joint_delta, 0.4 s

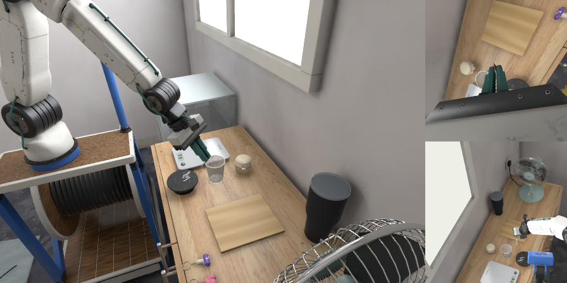R joints -56 20 118 11 14 13, 563 483 178, 22 41 -88, 57 -79 -23, 5. Camera 1160 341 639, -80 23 -56, 31 95 -6

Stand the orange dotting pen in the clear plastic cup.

R451489529474416409495
